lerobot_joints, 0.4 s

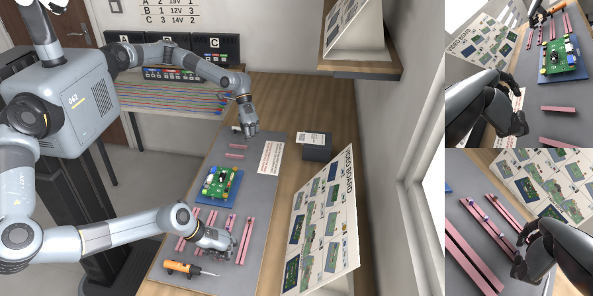R joints 39 63 -75 108 21 -41 68, 552 -178 829, -1 0 -100, 97 26 0, 8, tips 17 29 107, 25 63 109, 6 44 75, -13 40 66. L joints 20 75 -31 105 95 -51 -37, 537 312 913, 0 0 -100, -55 83 0, 16, tips 17 -23 108, 26 -69 109, 6 -44 75, -13 -40 66. Torso joints 713. Base. Camera 752 -691 1653, -24 75 -61, 96 26 -6
{"right_j1.pos": 38.6, "right_j2.pos": 63.2, "right_j3.pos": -75.1, "right_j4.pos": 107.7, "right_j5.pos": 20.9, "right_j6.pos": -41.5, "right_j7.pos": 67.5, "right_grip.pos": 8, "right_thumb_x.pos": 17.4, "right_thumb_y.pos": 29.3, "right_thumb_z.pos": 107.3, "right_index_x.pos": 25.5, "right_index_y.pos": 63.5, "right_index_z.pos": 108.6, "right_middle_x.pos": 5.6, "right_middle_y.pos": 43.6, "right_middle_z.pos": 74.8, "right_ring_x.pos": -13.1, "right_ring_y.pos": 40.5, "right_ring_z.pos": 66.3, "left_j1.pos": 19.8, "left_j2.pos": 74.5, "left_j3.pos": -31.3, "left_j4.pos": 105.0, "left_j5.pos": 95.3, "left_j6.pos": -50.8, "left_j7.pos": -36.9, "left_grip.pos": 17, "left_thumb_x.pos": 17.2, "left_thumb_y.pos": -23.3, "left_thumb_z.pos": 107.7, "left_index_x.pos": 25.9, "left_index_y.pos": -68.6, "left_index_z.pos": 109.4, "left_middle_x.pos": 5.6, "left_middle_y.pos": -43.8, "left_middle_z.pos": 74.8, "left_ring_x.pos": -13.1, "left_ring_y.pos": -40.2, "left_ring_z.pos": 66.3, "t1.pos": 712.7, "forward.pos": 0.0, "left.pos": 0.0, "turn_left.pos": 0.0}

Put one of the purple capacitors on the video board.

{"right_j1.pos": 38.3, "right_j2.pos": 62.9, "right_j3.pos": -75.1, "right_j4.pos": 107.2, "right_j5.pos": 20.5, "right_j6.pos": -41.2, "right_j7.pos": 67.6, "right_grip.pos": 2, "right_thumb_x.pos": 17.3, "right_thumb_y.pos": 33.3, "right_thumb_z.pos": 107.2, "right_index_x.pos": 25.5, "right_index_y.pos": 58.5, "right_index_z.pos": 108.6, "right_middle_x.pos": 5.6, "right_middle_y.pos": 43.7, "right_middle_z.pos": 74.2, "right_ring_x.pos": -13.3, "right_ring_y.pos": 41.1, "right_ring_z.pos": 66.2, "left_j1.pos": 19.8, "left_j2.pos": 74.5, "left_j3.pos": -31.3, "left_j4.pos": 105.0, "left_j5.pos": 95.3, "left_j6.pos": -50.8, "left_j7.pos": -36.9, "left_grip.pos": 17, "left_thumb_x.pos": 17.2, "left_thumb_y.pos": -24.0, "left_thumb_z.pos": 107.2, "left_index_x.pos": 26.3, "left_index_y.pos": -68.9, "left_index_z.pos": 109.3, "left_middle_x.pos": 5.6, "left_middle_y.pos": -43.9, "left_middle_z.pos": 74.1, "left_ring_x.pos": -13.3, "left_ring_y.pos": -39.9, "left_ring_z.pos": 66.2, "t1.pos": 712.7, "forward.pos": 0.0, "left.pos": 0.0, "turn_left.pos": 0.0}
